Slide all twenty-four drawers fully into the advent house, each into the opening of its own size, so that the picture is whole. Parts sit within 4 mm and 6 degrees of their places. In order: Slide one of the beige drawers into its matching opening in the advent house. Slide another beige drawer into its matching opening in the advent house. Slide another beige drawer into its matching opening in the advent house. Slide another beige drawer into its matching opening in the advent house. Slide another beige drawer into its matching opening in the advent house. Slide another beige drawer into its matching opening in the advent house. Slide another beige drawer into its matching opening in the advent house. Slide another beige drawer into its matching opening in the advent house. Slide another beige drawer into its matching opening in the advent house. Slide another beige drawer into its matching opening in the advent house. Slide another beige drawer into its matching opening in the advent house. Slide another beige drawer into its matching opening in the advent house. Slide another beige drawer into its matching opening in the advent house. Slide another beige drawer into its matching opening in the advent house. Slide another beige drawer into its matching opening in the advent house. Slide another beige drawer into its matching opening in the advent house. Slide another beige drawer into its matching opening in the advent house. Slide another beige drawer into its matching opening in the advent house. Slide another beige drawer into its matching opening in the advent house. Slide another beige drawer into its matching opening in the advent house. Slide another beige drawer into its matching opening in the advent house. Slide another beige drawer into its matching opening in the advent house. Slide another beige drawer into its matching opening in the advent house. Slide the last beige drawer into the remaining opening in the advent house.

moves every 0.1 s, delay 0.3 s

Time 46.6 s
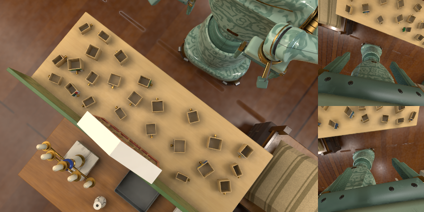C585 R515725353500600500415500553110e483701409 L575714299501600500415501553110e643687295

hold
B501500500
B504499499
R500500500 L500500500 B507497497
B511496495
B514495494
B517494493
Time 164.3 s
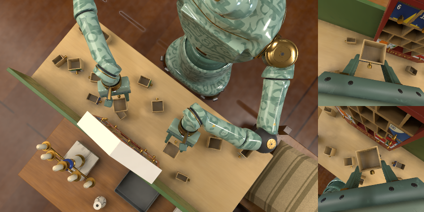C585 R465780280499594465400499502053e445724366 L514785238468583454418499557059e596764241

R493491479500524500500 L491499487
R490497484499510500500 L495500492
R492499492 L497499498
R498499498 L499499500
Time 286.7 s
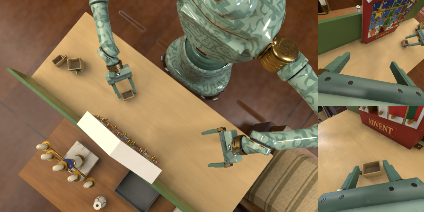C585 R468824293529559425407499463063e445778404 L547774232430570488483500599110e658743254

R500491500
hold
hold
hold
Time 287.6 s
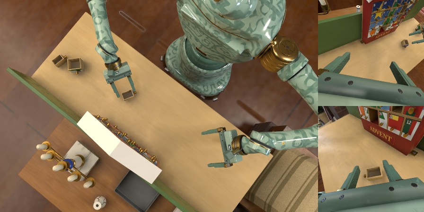C585 R468814293529560425407499463053e443773405 L547774232430570488483500599110e658743254

R506499501513533498500e502514472
R505501501513537498500
R505503502512540497500
R506505504510540498500
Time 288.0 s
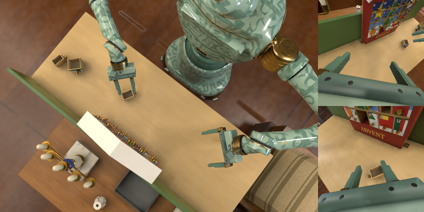C585 R470810294505572430400505497052e443776397 L547774232430570488483500599110e658743254

R507506504508541499500
R507507504507540500500e512498444
R508509504505539501500e511488448
R507510504503533502500e509480456
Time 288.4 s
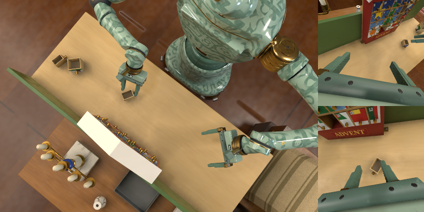C585 R472812295470581450417504556052e447781375 L547774232430570488483500599110e657743254

R504511503501522501500e505483473
R500511503500512500500e502491488
R499506502500505500500
hold
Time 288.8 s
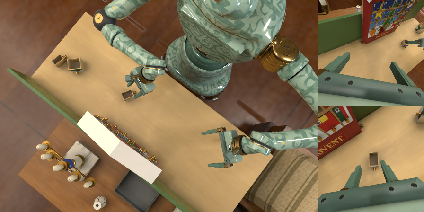C585 R475816296449582476456499590052e451775357 L547774232430570488483500599110e657743254

hold
R499505500
R497510500501500499500
R495515500
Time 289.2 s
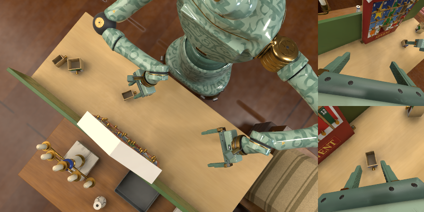C585 R474818296447582479463499593052e451774356 L547774232430570488483500599110e658743254

R495518499500500499500
R496519498
R497519499
R498515500
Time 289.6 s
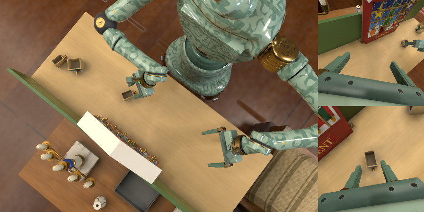C585 R473822296448583480463499593052e452777358 L547774232430570488483500599110e658743254

R498510500
R499505500
R500502500
R500501500
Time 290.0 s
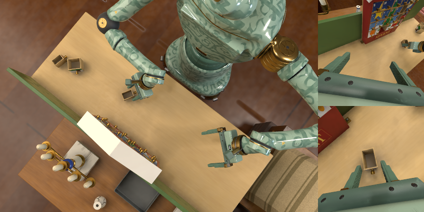C585 R471831295448583480463499593052e453783360 L547774232430570488483500599110e658743254

hold
hold
R500499501500500500460
R500499501500500500460
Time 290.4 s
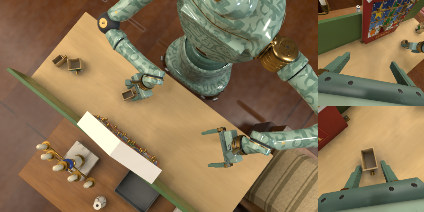C585 R471832295448583480463499593052e453783361 L547774232430570488483500599110e658743254

R500500500500500500465
hold
R500499500
R500497501
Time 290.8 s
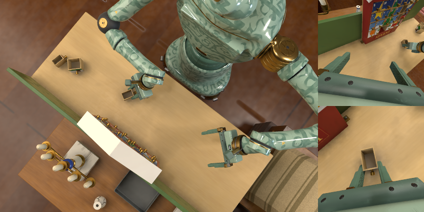C585 R471832295448583480463499593035e453783361 L547774232430570488483500599110e658743254

R500493501
R500486500
R501480500
R501477501
R500475501
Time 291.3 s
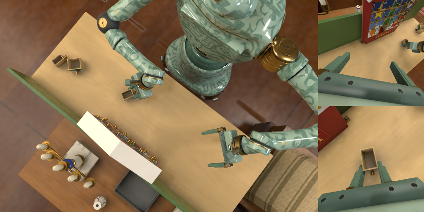C585 R471830295448583480463499593035e453782360 L547774232430570488483500599110e658743254

R500478500
R500483500
R500491500
hold
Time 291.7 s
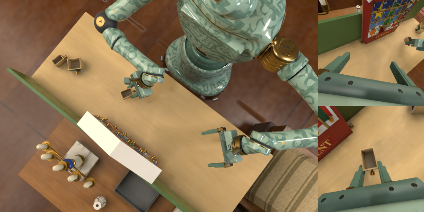C585 R471820295448583480463499593035e451776358 L547774232430570488483500599110e658743254

R500499501
hold
R500498500
R500490500
